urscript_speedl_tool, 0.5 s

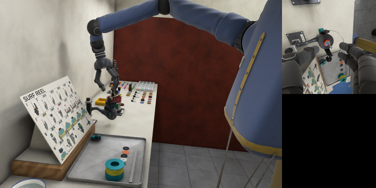R -171 332 1291, 30 95 -10, 90 -32 -29, 53, tips 0 -38 176, 15 37 179, -15 37 178. Base. Camera 578, 2 27 96, 100 -7 0

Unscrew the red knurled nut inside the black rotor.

speedl(in_tool([0.001, -0.036, 0.110, 0.01, -0.01, 0.06]), a=5)
rq_move(167)
set_thumb([0.000, 0.000, 0.000])
set_index([0.000, 0.000, 0.000])
set_middle([0.000, 0.000, 0.000])
set_base([0.000, 0.000, 0.000])
